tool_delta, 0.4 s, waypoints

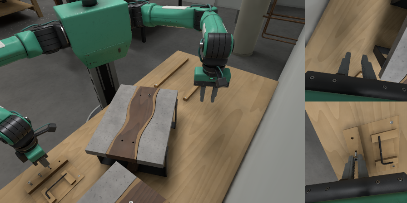R -453 648 358, 0 100 0, 75 0 -66, 9. L 174 478 503, 1 100 0, -98 1 17, 26. Base. Camera 1471, -4 69 72, 100 5 0

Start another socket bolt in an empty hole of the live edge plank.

R594523419500500449492 L500500500 B500500500
